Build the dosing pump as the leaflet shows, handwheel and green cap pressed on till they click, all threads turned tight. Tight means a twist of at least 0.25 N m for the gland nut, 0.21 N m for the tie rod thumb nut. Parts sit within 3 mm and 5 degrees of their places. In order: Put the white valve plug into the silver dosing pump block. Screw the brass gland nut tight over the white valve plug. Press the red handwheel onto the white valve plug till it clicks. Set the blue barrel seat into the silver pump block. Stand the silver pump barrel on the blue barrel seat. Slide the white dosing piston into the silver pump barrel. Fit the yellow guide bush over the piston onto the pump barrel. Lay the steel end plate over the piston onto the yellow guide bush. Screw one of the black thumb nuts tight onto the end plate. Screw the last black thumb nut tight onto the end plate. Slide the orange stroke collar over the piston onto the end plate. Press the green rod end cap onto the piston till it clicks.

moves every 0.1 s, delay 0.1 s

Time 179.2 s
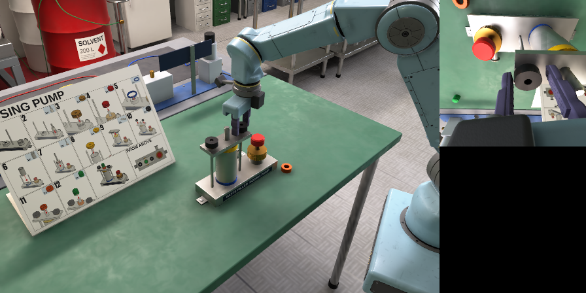C537 R516632450499600500451500413041e583551412

R491500501500447500500
R491500499500445500500
R492500497500444500500
R492500495500443500500
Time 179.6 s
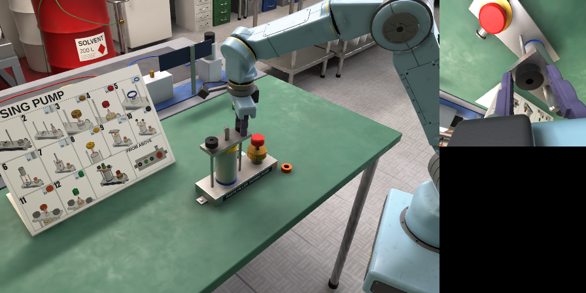C537 R513632451499600500529501404041e583552418

R493500494500444500500
R495500493500444500500
R497500492500444500500
R498500491500443500500
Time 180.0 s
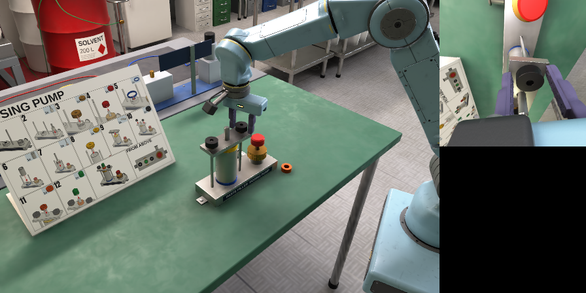C537 R510632448499600500591501459041e583553423

R500500490500443500500
R503500490500442500500
R505500492500443500500e508497511
R506500494500444500500e508497512
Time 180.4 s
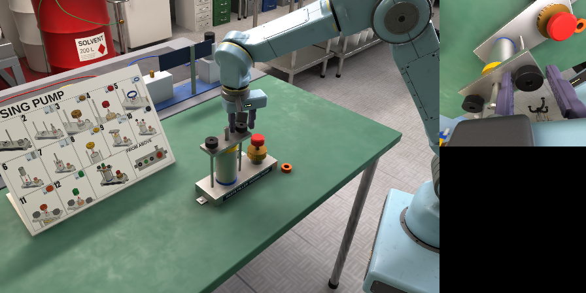C537 R510632444499600500590501543041e585552426

R507500495500446500500e508497510
R508500495500447500500e509498509
R508500497500446500500
R508500500500446500500
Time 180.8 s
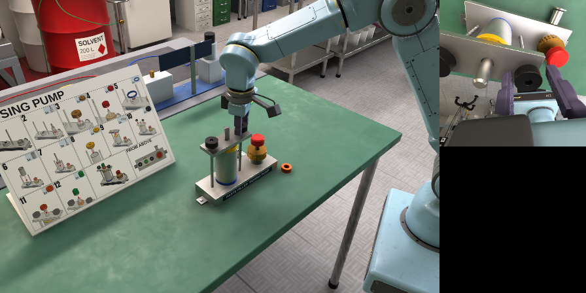C537 R513632441499600500528500596041e589551431

R509500501500446500500
R509500503500446500500
R507499505500448500500
R506500506500449500500
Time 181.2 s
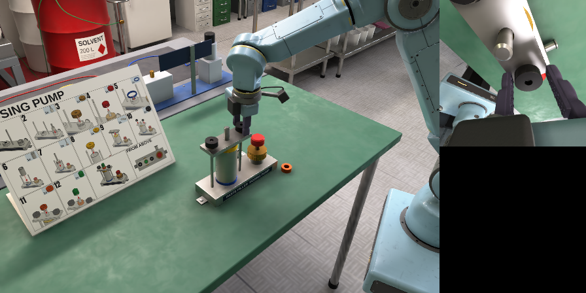C537 R517632442500600500449500586041e592551435

R505500507499449500500
R503500507499453500493
R500500505500472500500
R498500501500491500484
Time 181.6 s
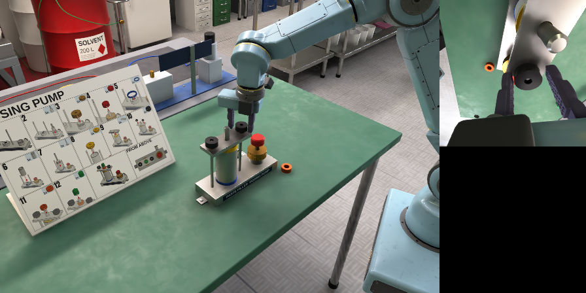C537 R519632445500600500404500528038e595551441

R498500500
hold
hold
hold
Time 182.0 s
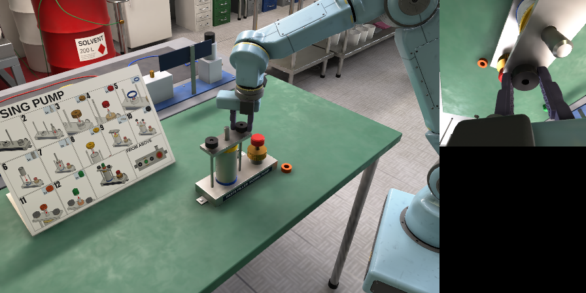C537 R518632445500600500402500520030e594552442

R500500500500501500490
R500500499500505500500
R499500497500523500500
R497500495500542500500
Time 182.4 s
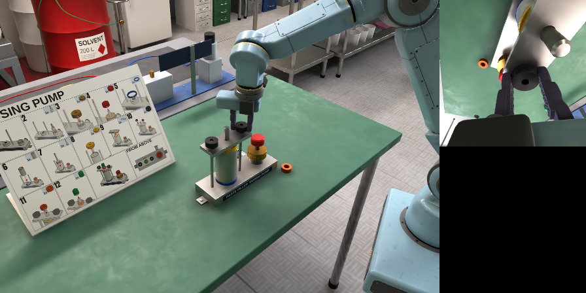C537 R518632445500600500403500523030e594552442

R496500495500551500500
R495500495500553500500
R493500497500554500500e493500491
R493500498500553500500
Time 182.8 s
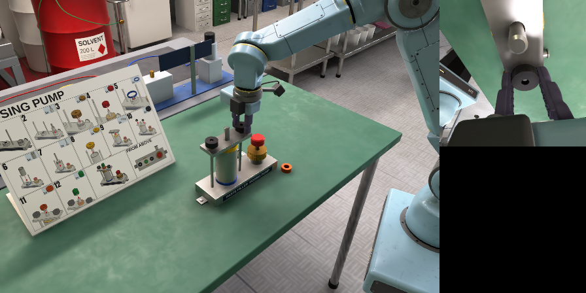C537 R517632443499600500441500581030e592551436

R492500499500553500500
R492500501500553500500
R492500502500553500500
R492500504500554500500
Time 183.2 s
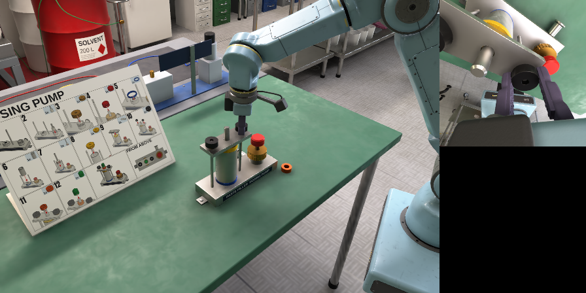C537 R514632442499600500518500598030e589551432

R493501505500554499500
R494501507500553499500
R496501508500553500500
R497501508500553500500
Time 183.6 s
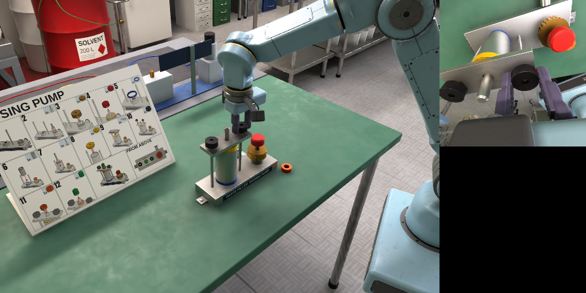C537 R511632444499600500584501554030e586552427

R498501509500553499500
R500501509500553499500
R501501509500554499500
R503501508500554499500e497501494
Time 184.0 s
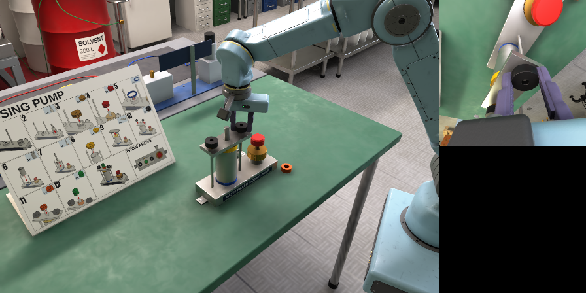C537 R511632446499600500597501477030e584552423

R504501507500554499500e498500494
R505501507500554499500
R506501505500554499500
R507501504500555499500
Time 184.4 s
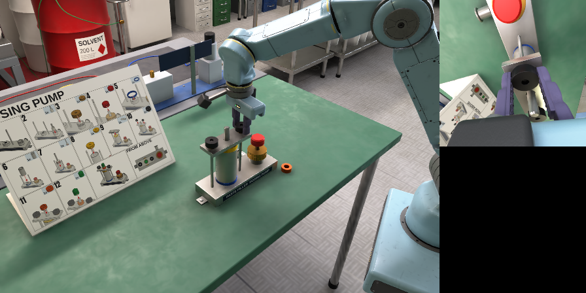C537 R512632449499600500551501414030e583552419

R507501502500556500500
R507501501500551500500
R505501501500533500500
R502501500500514500490
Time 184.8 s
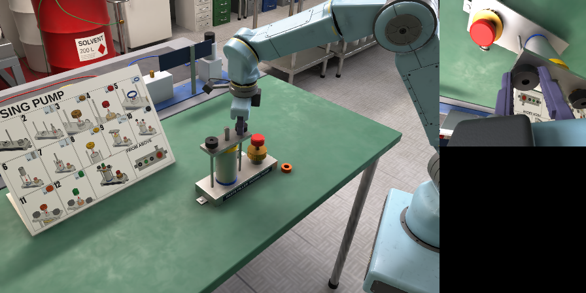C537 R515632450499600500476500403031e583552414

hold
hold
hold
hold
R501501500500512500500
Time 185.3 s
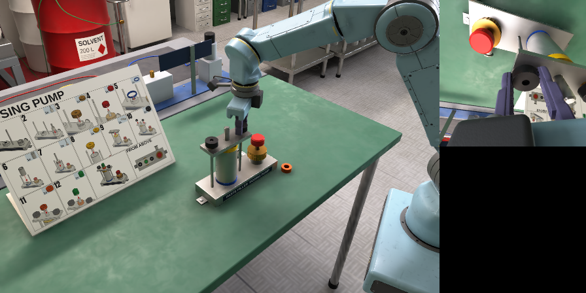C537 R516632449499600500466500406031e583551413

R502501500500522500500
R502500500500517499500
hold
R500500501
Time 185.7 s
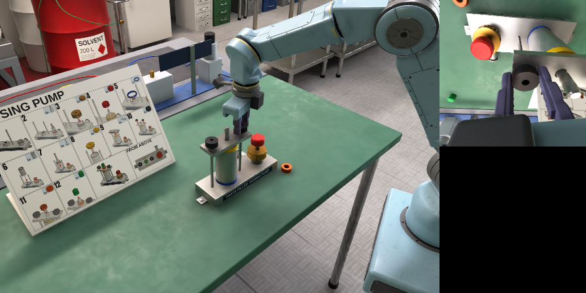C537 R516632449500600500447500415030e583552412

hold
R500500501500502500500
R501501500500511500500
R502501499500520500500e498501489
R502500500501515500500
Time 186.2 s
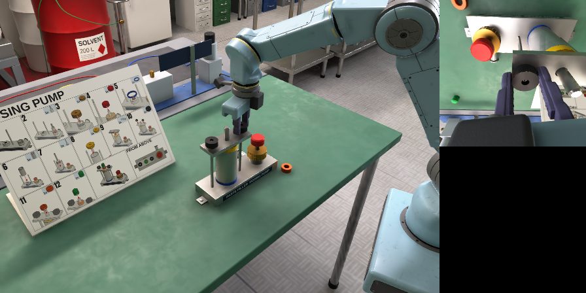C537 R516632449500600500441500419030e582552411

R501500500501505500490
R501500501500503500500
hold
hold
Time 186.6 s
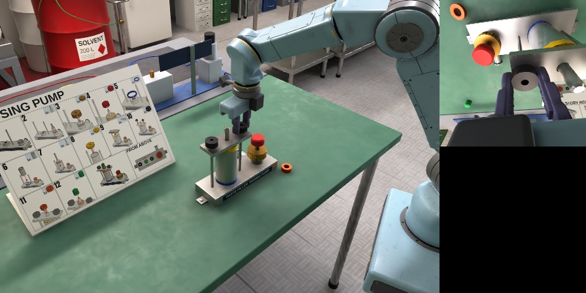C537 R516632449499600500432500426029e582552409

hold
R502500502500502500510
R502500502500502500512e498502495
R501500501
hold
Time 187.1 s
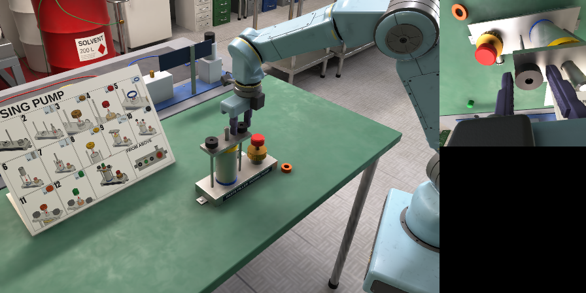C537 R517632449499600500431500428041e582552408

hold
R500483500500499500500e502498494
R498466499500496500500e506496493
R493458497500484500500
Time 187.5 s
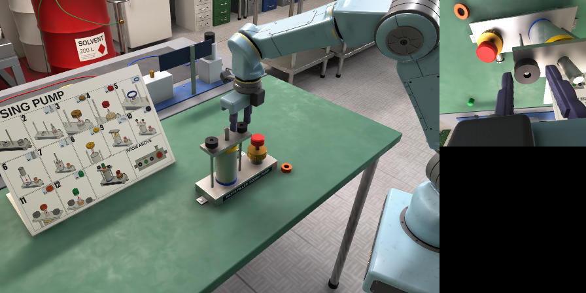C537 R517627449499600500432500427041e582552406

R488460496500471500500
R484474495500463500500
R483488493500459500500
R482499492500458499500
